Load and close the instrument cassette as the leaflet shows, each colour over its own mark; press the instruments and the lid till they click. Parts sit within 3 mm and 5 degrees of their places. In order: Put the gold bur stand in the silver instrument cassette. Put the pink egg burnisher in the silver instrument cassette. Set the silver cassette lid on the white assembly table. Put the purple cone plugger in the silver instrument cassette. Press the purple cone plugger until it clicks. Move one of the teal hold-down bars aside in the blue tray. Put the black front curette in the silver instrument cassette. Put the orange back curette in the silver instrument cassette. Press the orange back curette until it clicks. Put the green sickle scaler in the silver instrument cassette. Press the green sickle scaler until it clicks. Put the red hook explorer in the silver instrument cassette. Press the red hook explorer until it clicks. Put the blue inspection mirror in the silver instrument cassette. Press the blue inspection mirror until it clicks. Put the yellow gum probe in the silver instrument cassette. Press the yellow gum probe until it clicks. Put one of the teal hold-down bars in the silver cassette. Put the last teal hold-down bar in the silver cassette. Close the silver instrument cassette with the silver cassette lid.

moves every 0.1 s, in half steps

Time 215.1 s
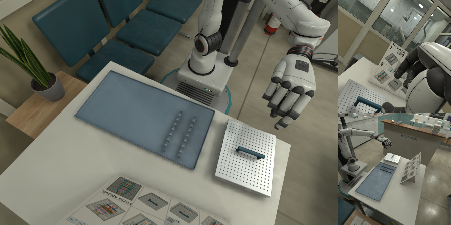C562 R586623308475582449463443426041t521524670i521609672m509562605r486557594l470555585e549573451

done
